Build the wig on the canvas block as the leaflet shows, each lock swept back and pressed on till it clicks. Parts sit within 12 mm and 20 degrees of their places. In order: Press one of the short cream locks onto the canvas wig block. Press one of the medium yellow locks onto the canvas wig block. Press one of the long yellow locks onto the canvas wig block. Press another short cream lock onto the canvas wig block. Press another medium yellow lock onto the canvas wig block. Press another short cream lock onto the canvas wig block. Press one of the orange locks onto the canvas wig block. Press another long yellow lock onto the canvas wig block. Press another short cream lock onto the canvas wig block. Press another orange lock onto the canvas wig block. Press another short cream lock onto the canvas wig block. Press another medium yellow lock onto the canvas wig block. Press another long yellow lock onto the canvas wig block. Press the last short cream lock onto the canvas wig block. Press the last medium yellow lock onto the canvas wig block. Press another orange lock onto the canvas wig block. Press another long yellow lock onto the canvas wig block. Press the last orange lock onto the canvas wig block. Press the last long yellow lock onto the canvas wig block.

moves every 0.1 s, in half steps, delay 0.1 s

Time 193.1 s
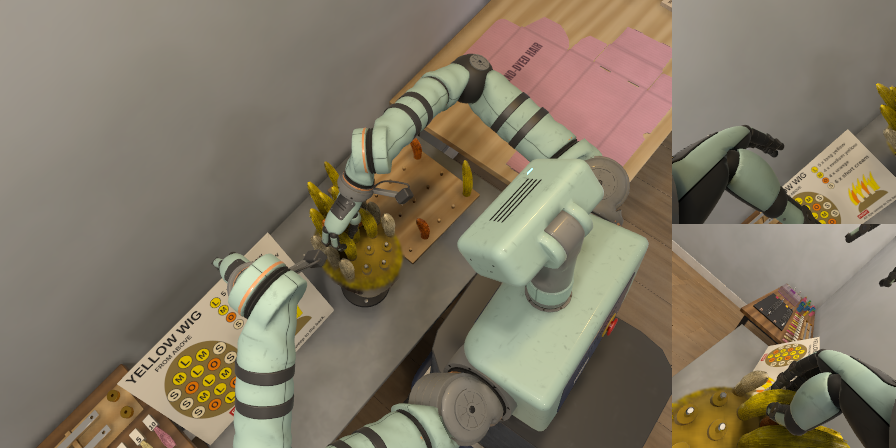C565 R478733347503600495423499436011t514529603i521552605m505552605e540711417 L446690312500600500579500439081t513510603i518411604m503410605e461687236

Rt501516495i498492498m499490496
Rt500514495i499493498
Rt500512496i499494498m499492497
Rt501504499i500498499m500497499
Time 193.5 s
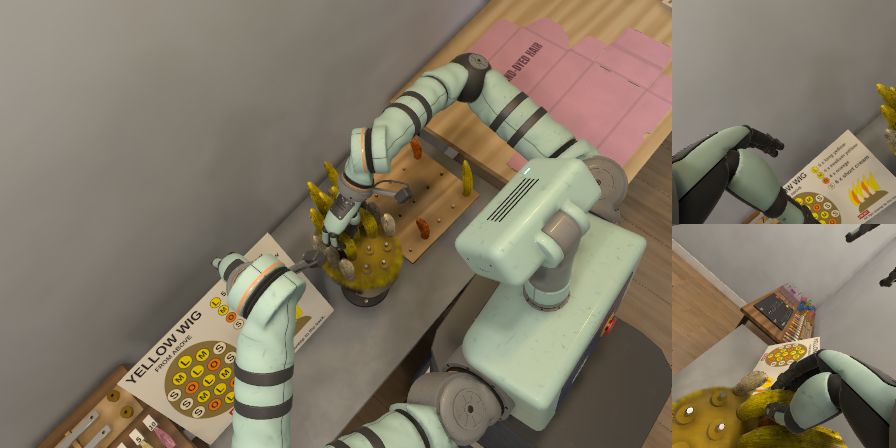C565 R478733347503600495423499436012t513529604i521553605m505553606e540711417 L447690312500600500579500439081t513510603i518411604m503410605e462687236

Rt501500500i500501500m501500500
Rt501499500m501501500
Rt500498500i500501500m501501500
Rt500498499i500502499m500502499
Ri499502500
Rt500499500
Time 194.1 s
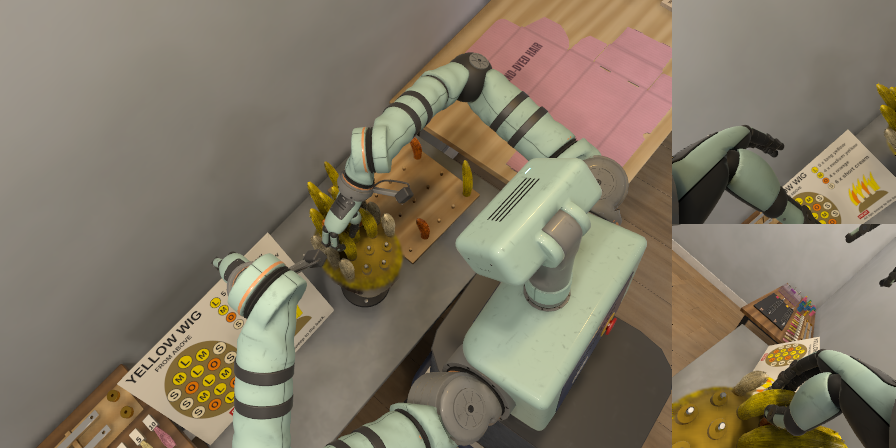C565 R478733347503600495423499436018t514526603i520557605m506557606e540711417 L447690312500600500579500439081t513510603i518411604m503410605e462687236

R504496498t500497500m500502499
R513494490
R526490481m500501500
R545486479
R563484483
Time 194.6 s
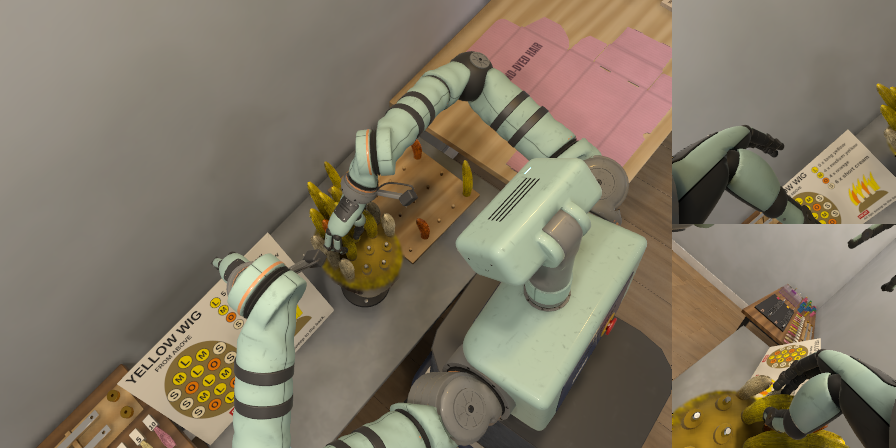C565 R482732344503600495423499436022t513523603i520557605m506559605e542709418 L447690312500600500579500439081t513510603i518411604m503410605e462687236

R582494507500498500500t500499501
R594506535500494500500t499496501i500502500m500501500
R590522556500486500500
R579536568501480499500
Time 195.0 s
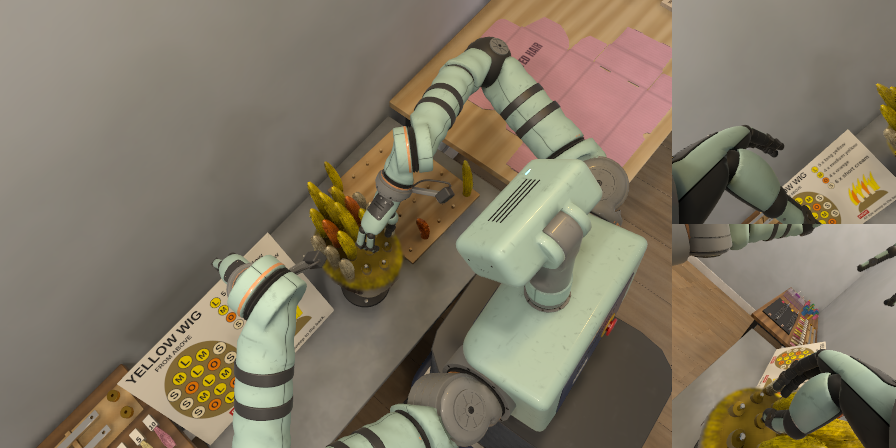C565 R499732348502600495425498434025t513521604i520558605m506559605e555710427 L447690311500600500579500439081t513510603i518411604m503410605e462687236

R565550574501478499500i500501500
R554560574503474500500e583574535
R545570571503472500500
R537580569503472500500
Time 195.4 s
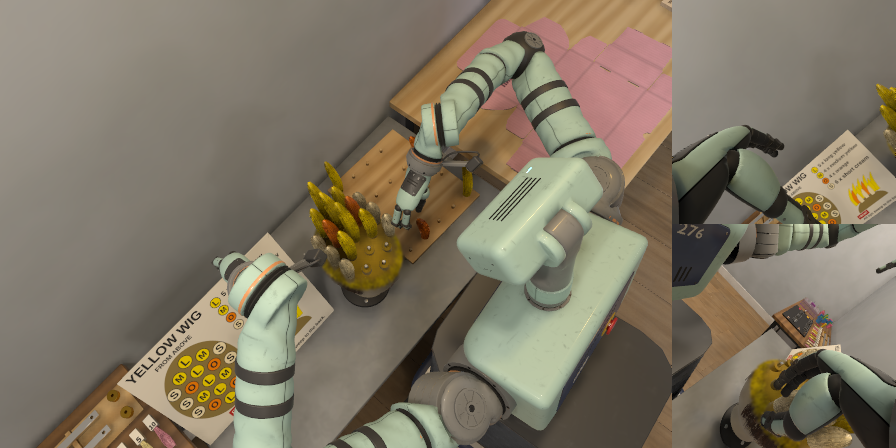C565 R512744364502600497438499422027t513520604i520559605m506560605e574725436 L447689312500600500579500439081t513510603i518411604m503410605e462687236

R527586564503472500500
R520590558504474501500
R512596551503476503500
R507598542501478501500
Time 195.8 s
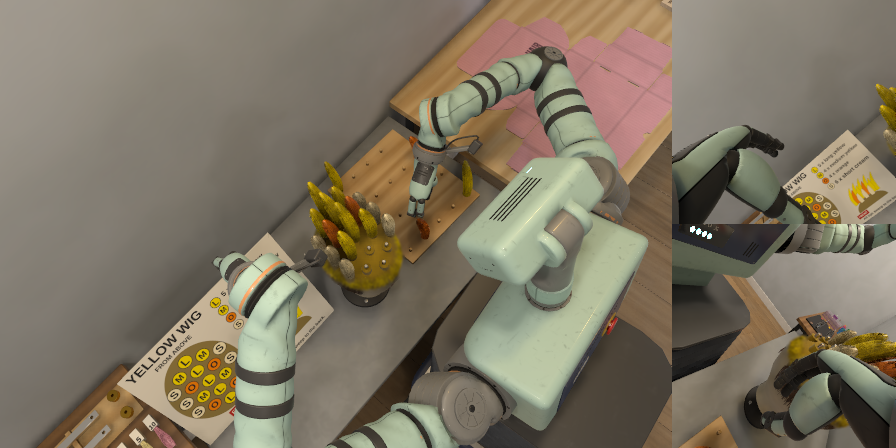C565 R517764378501600499455499411027t513520604i520559605m506560605e586739436 L447689312500600500579500439081t513510603i518411604m503410605e462687236

R501594531503482500500
R496584521503488500500
R496564513503494500500
R497542506
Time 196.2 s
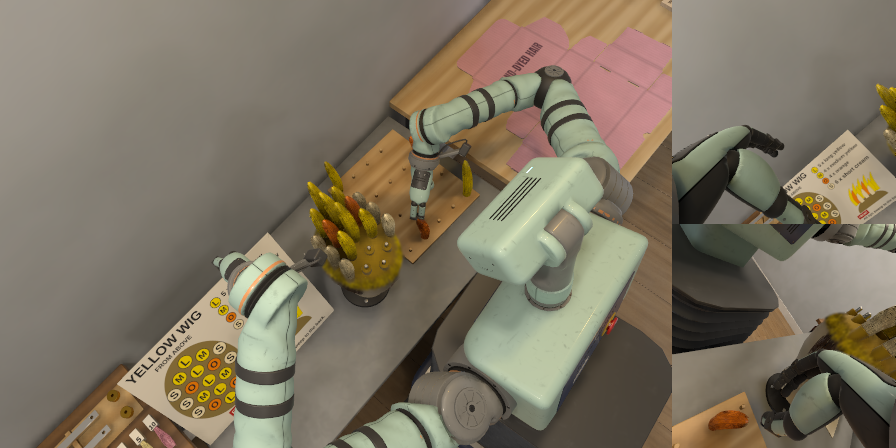C565 R516784385501600499466499406027t513520604i520559605m506560605e588750434 L447690312500600500579500439081t513510603i518411604m503410605e462687236

R500518500501500501500
hold
R503498500
hold
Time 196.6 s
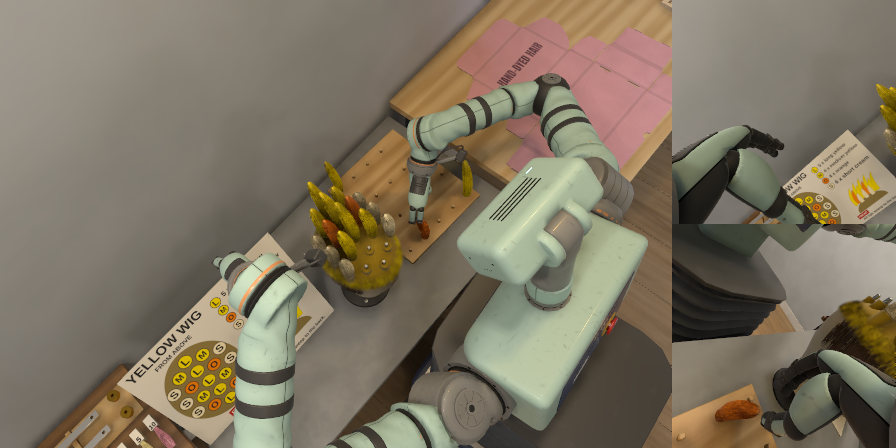C565 R516788385500600500466500406027t513520604i520559605m506560605e588752434 L447689312500600500579500439081t513510603i518411604m503410605e462687236

hold
R501510499
R501528499e501526490
R504548498e505538486
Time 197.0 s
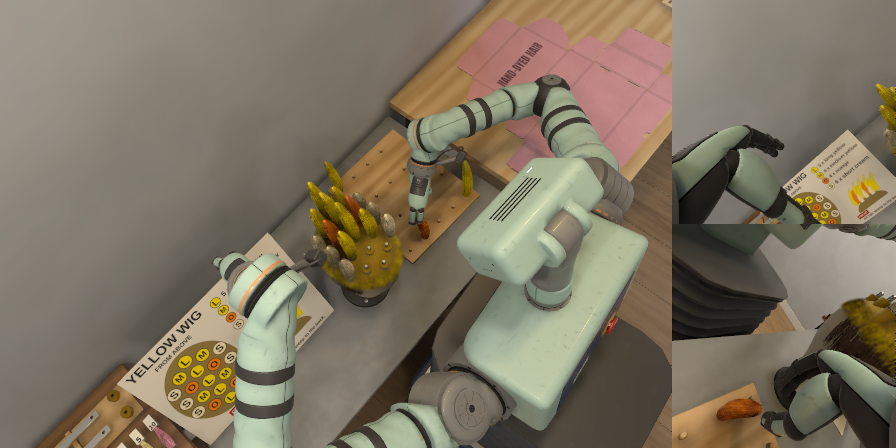C565 R516791385500600500466500406027t513520604i520559605m506560605e589755433 L447690312500600500579500439081t513510603i518411604m503410605e462687236

R508562497t500502500i500497500m500497500e508542483
R513558495501498501500t500503500i500498500m500498500
R514542494t501510498i500494499m499495498
R510522496t500501500i500499500m500499500
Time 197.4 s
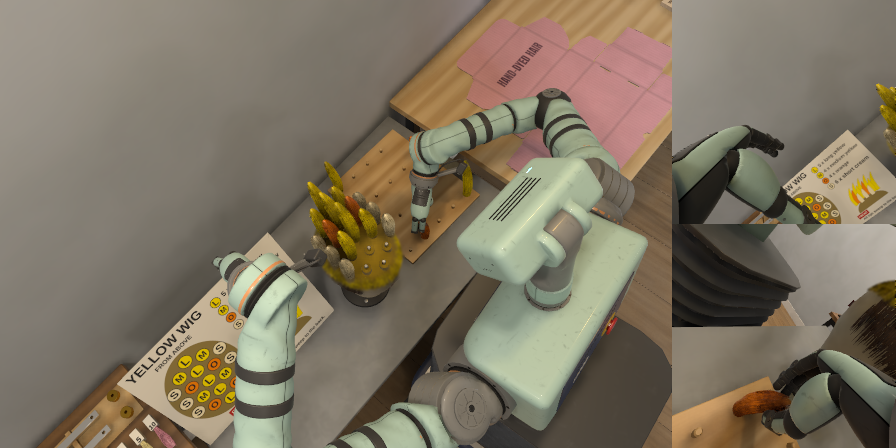C565 R518804385500600500467500406021t513523604i520556605m506557605e592762430 L447690312500600500579500439081t513510603i518411604m503410605e462687236

Rt500507499i500495499m500495499
Rt501509498i499494499m500494499
hold
Rt501515495i499493498m499492497
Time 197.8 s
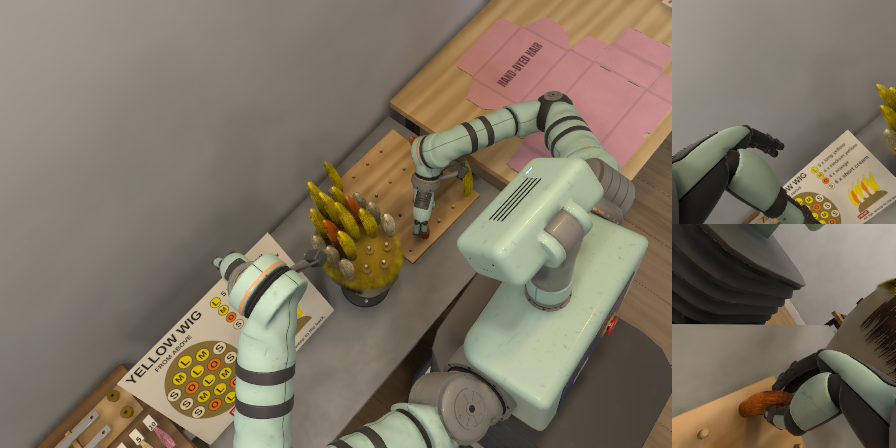C565 R518805384500600500467500406014t513527604i520553605m505554605e592763429 L447690312500600500579500439081t513510603i518411604m503410605e462687236

R501494499t501516494i499493497
R501484499t501518493i499490497m500490496
R503468497m500489496
R503446491t501518493
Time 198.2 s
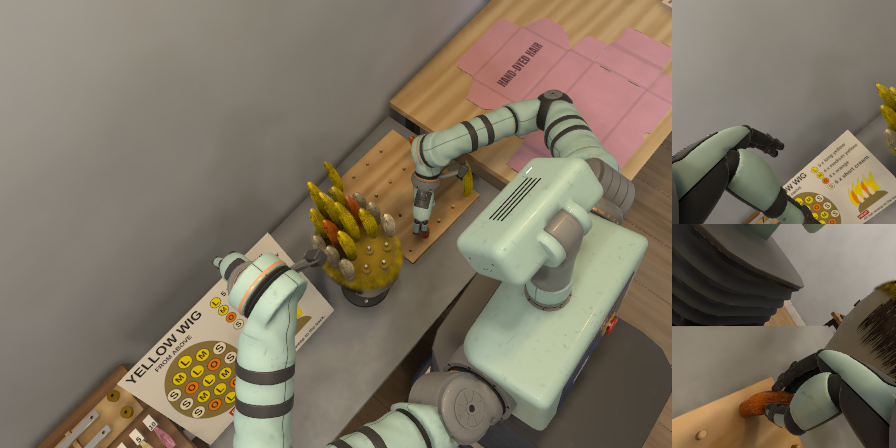C565 R518801384500600500467500406012t513528603i520551605m505554605e592761430 L447690312500600500579500439081t513510603i518411604m503410605e462687236

R501428484t501519493i498490497m499488495
R502416474499504499500t501521492m499487495
R503408465499508499500
R500406456499512499500
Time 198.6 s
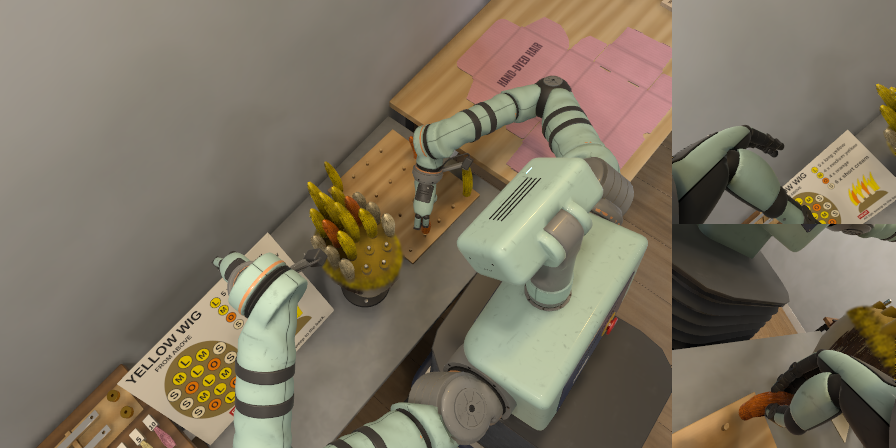C565 R518784379500600500464500407011t513528603i519551605m504553605e588751434 L447690312500600500579500439081t513510603i518411604m503410605e462687236

R497408451499516499500m500487494
R493410449497518497500
R490410446497518497500e446452504
R485412447497520497500
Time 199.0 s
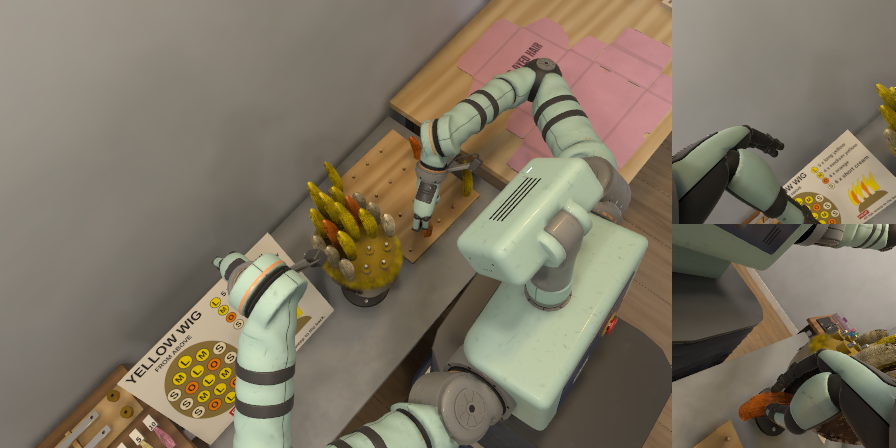C565 R517764368502600500452500412011t513528604i519551605m504553605e578739436 L447690312500600500579500439081t513510603i518411604m503410605e462687236

R480414448496520499500
R473414450497520500500
R466414454497518500500
R461414460499516499500
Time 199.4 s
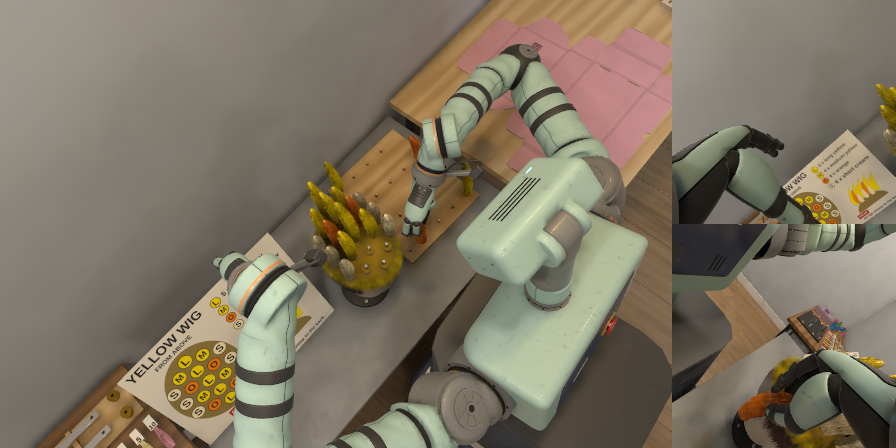C565 R511746357503600498440500420011t513528604i519551605m504553605e564724433 L447690312500600500579500439081t513510603i518411604m503410605e462687236

R453418466499514499500
R447428474
R447442486
R458470498
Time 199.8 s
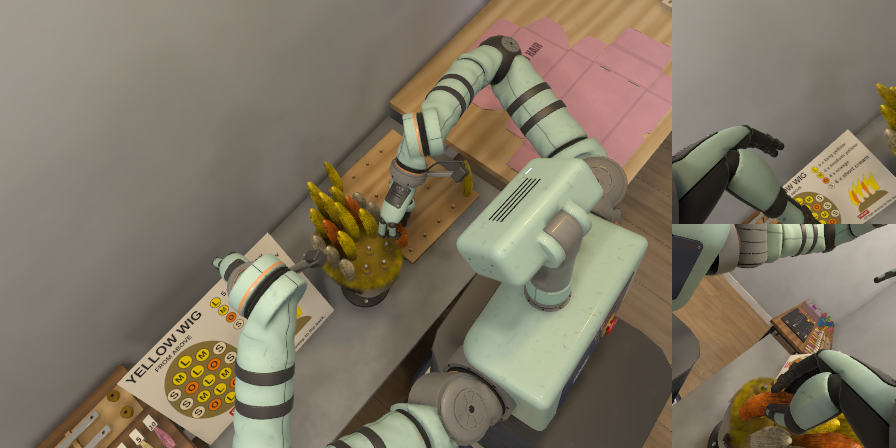C565 R500730351504600497435500424011t513528604i519551605m504553605e553711426 L447690312500600500579500439081t513510603i518411604m503410605e462687236

R470494505
R485502507
hold
hold
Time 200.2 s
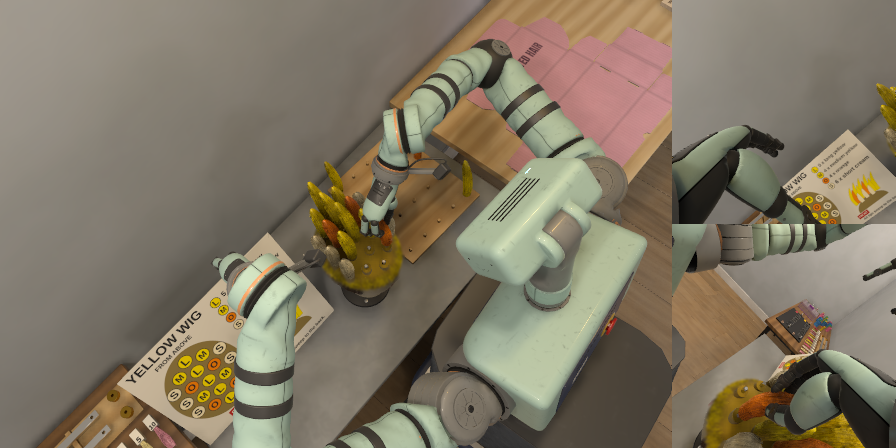C565 R495730352504600497435500424011t513528604i519551605m504553605e550712425 L447690312500600500579500439081t513510603i518411604m503410605e462687236

hold
R504500498499504504500
R506504497499506504500
R504508498499504501500t500520492
